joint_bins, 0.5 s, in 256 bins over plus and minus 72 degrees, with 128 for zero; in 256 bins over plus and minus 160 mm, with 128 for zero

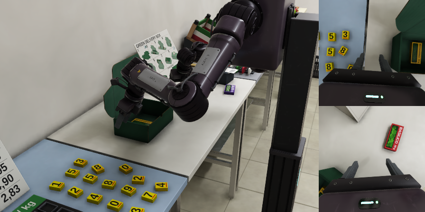R joints 0 22 -15 107 -47 -91 114, 450 -240 103, 27 -31 -91, -76 -65 0, 84. L joints 12 52 -26 111 -63 -49 103, 478 260 140, 43 -1 -90, -1 -100 0, 44. Torso joints 915. Base. Camera -213 1346 783, 40 -82 -41, -90 -44 0

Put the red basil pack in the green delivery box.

117 132 149 122 141 132 132 195 128 128 128 128 128 128 128 102 128 128 128 128
